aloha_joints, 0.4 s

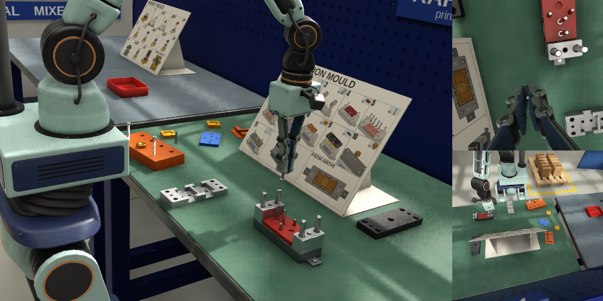R joints 12 28 -13 115 10 38 52, 434 -168 114, 0 0 -100, -99 -12 0, 5. Torso joints 431. Base. Camera -236 -913 548, 52 76 -39, 84 -54 8
[0.203, 0.483, -0.227, 2.003, 0.168, 0.670, 0.912, 0.04, 0.431, 0.000, 0.000, 0.000]

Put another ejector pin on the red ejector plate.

[0.380, 0.519, -0.270, 1.920, 0.190, 0.721, 0.772, 0.00, 0.431, 0.000, 0.000, 0.000]
